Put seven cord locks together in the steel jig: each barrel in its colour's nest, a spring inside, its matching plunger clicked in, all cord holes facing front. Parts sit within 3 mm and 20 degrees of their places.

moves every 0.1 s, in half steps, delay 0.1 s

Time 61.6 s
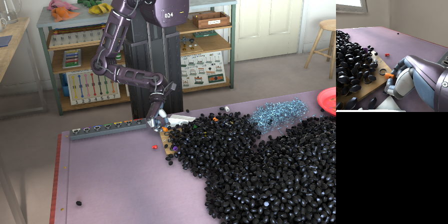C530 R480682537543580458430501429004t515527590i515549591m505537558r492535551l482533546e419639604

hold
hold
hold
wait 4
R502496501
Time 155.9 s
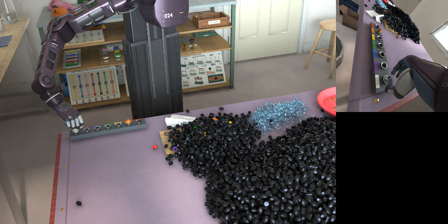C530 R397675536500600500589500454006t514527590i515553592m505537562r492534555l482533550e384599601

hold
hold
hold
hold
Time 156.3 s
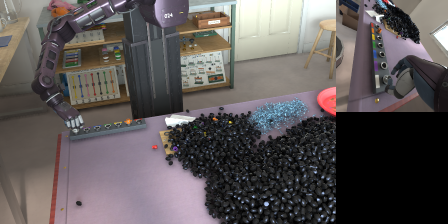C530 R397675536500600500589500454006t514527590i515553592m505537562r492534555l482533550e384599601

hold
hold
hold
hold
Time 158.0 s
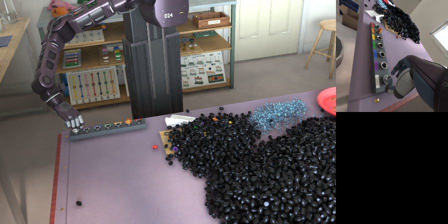C530 R397675536500600500589500454006t514527590i515553592m505537562r492534555l482533550e384599601

hold
hold
hold
hold
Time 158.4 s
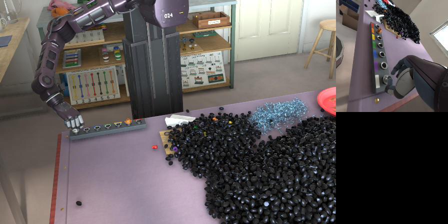C530 R397675536500600500589500454006t514527590i515553592m505537562r492534555l482533550e384599601

hold
hold
hold
hold
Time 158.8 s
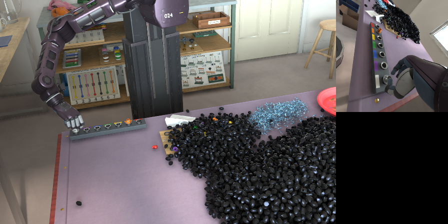C530 R397675536500600500589500454006t514527590i515553592m505537562r492534555l482533550e384599601

hold
hold
hold
hold
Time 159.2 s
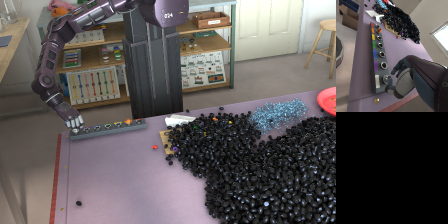C530 R397675536500600500589500454006t514527590i515553592m505537562r492534555l482533550e384599601

hold
hold
hold
R502492501
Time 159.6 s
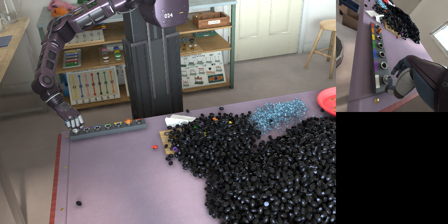C530 R397675536500600500589500454006t514527590i515553592m505537562r492534555l482533550e384599601

R502482501e499500508
R504472502e499504513
R504468500t500497500i499502499e500506515
R516462494e499502508
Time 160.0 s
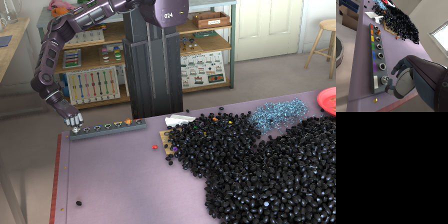C530 R398671536500600500589500454006t514526590i515553592m505537562r492534555l482533550e384599604

R531460489503498499500e501506503
R557468479504494500500i500501500e508514486
R581482467504494500500e513516469
R600492458505492498500e516506448
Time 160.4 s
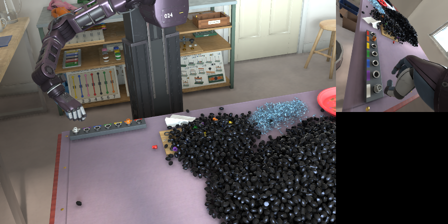C530 R405664533500600502590500456010t514524590i515555591m505537562r492534555l482533550e385600602

R608496455505492498500e517496434
R612498456505492498500e521492424
R612500456503492497500
R612500456503492497500
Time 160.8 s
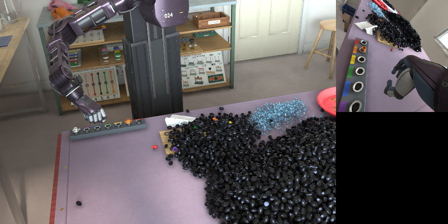C530 R427664524501600506592501461010t514524590i515555591m505537562r492534555l482533550e389599587

R610498456505492498500
R608498455505492498500
R610500456504492495500
R612500456504492495500
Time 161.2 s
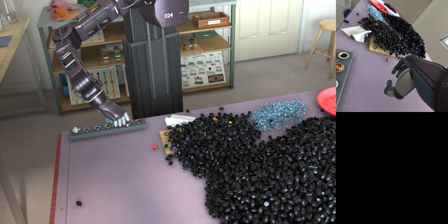C530 R448664515502600510594502466010t514524590i515555591m505537562r492534555l482533550e400606573

R612498456503492497500
R609498457503492497500
R611500458505490498500
R607502458505492498500
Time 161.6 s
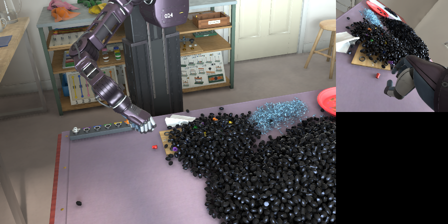C530 R471664506504599514596500472010t514524590i515555591m505537562r492534555l482533550e420614561

R599508462503492499500
R578524470501494498500
R554538480501494498500
R528544490
